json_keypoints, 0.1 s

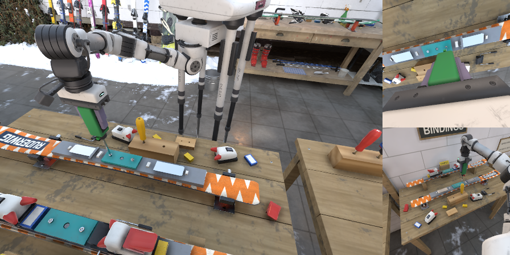R 837 81 255, 0 0 -100, 38 -93 0, 42. Base. Camera 1003 531 604, -61 -41 -67, -58 82 3
{"arm": {"points": [837.6, 81.2, 374.5, 825.7, 109.7, 254.6, 849.1, 52.6, 254.5]}, "base": [0.0, 0.0, 0.000]}

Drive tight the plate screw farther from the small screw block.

{"arm": {"points": [837.2, 80.8, 366.5, 826.9, 105.1, 246.6, 846.5, 57.2, 246.4]}, "base": [-0.1, -0.1, 0.000]}
